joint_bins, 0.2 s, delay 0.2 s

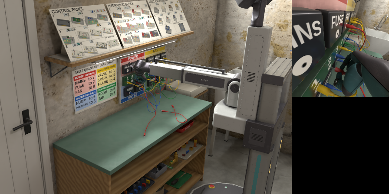R joints -4 91 215 -37 -75 114, 839 -56 218, 46 4 -89, -9 -99 -9, 0, tips 19 35 105, 19 58 104, 7 34 77, -8 30 70, -17 31 62. Torso joints 688. Base. Camera -420 1893 1027, 48 -80 -37, -85 -52 2

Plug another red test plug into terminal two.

128 129 132 129 123 124 0 128 128 128 128 128 128 128 128 128 128 128 128 128 128 128 128 128 128 128
